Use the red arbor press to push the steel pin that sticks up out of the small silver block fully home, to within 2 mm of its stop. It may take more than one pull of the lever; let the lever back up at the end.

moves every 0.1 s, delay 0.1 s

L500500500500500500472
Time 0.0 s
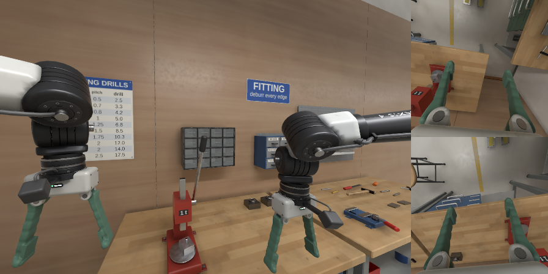C503 R552582337500600500404500471124e614492299 L424562321500600500404500471124e395485254

L503504506502503499500
L507512515506507498500e491505501
L510518523509511497500e485510502
L512520528512513496500e481515504
L513521530513514495500
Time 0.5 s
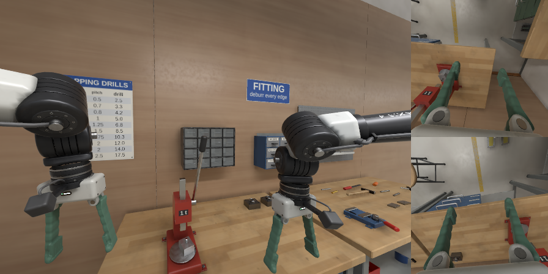C503 R552582337500600500404500471124e613492299 L428569330505599512401506486096e390489256

L513521530513514495500e476525509
L513521530513514495500e474532512
L512521530513514495500e475534511
L511521530513514495500e477536511
L512521530513514495500
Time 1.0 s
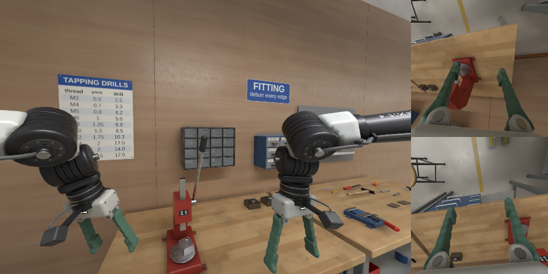C503 R552582337500600500404500471124e614492299 L435581347519593531402515515096e378505262

L512521531513514495500
L512521531513514495500
L512522531513514495500
L512522532513514495500
L514523533513514495500
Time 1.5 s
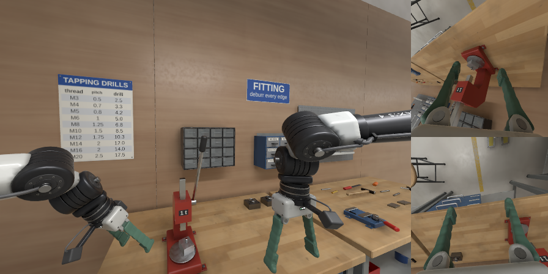C503 R552582337500600500404500471124e614492299 L442593364537582543412516544096e373521268

L515524533513514495500
L516525533513514495500e502533513
L517526534513514495500e506532515
L518527535513514495500e513534519
L521528536513514495500
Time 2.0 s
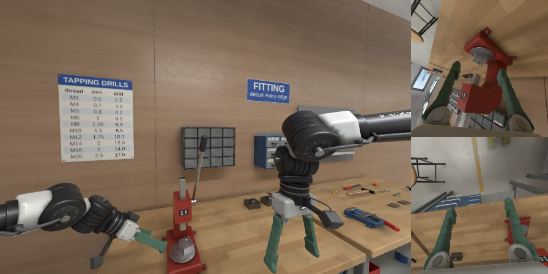C503 R552582337500600500404500471124e614492299 L451607382556568547429510569096e377538276

L523529536513513495500
L525530533512512496500
L523524527509509497500
L519517518506505498500
L512510510504502498500
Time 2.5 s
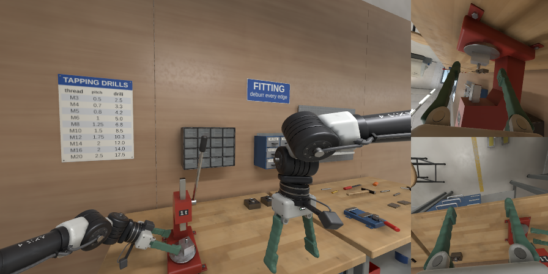C503 R552583337500600500404500471124e613492299 L463620397569556546444501583096e394557287

L504504503502501499500
hold
L499500501
hold
hold
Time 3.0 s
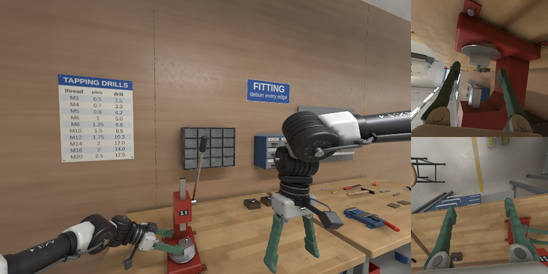C503 R552582337500600500404500471124e614492299 L464621399570554546445500584096e396559287

L505504503
L513510508
L519514512
L521515513
L517513511
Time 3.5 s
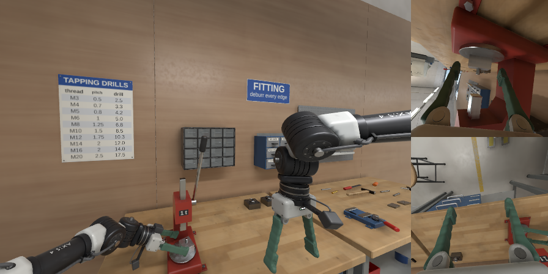C503 R552582337500600500404500471124e613492299 L471627403570554546445500584096e408564291

L512509508
L507505505
hold
hold
L499500500500500500500
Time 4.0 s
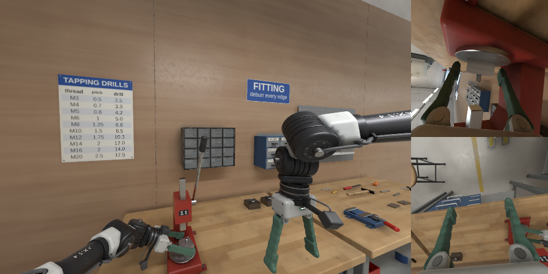C503 R552582337500600500404500471124e613492299 L475629405570554546445500584096e416568292

hold
L500500500500500500460
L500500500500500500460
L500500500500500500460
hold
L500500500500500500460
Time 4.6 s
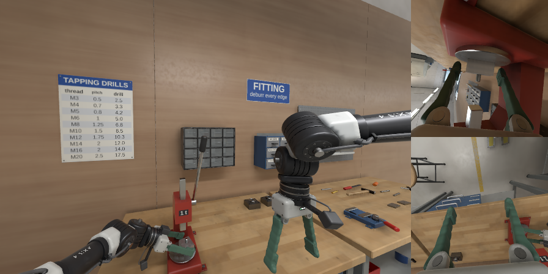C503 R552582337500600500404500471124e613492299 L475629405570554546445500584081e416568292

L500500500500500500460
L500500500500500500460
L500500500500500500490
L500500500500500500490
L499499500500500500490
L497497499
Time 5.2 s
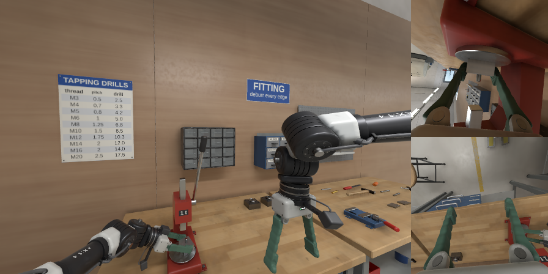C503 R552582337500600500404500471124e613492299 L475629405570554546445500584059e416568292

L494497497
L492497495
L492500496
L495502498
L498502499
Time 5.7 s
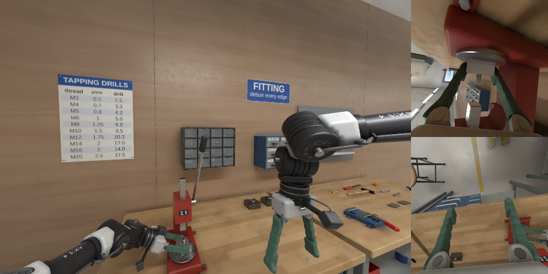C503 R552582337500600500404500471124e614492299 L472629404570554546445500584059e411566291

hold
hold
L499500499500500500523
L500501500
L500501500
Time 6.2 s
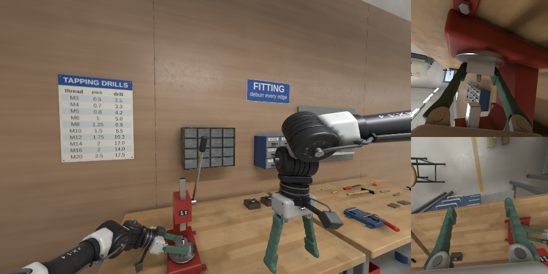C503 R552582337500600500404500471124e614492299 L471629403570554546445500584059e410566291

hold
hold
hold
hold
L497496494
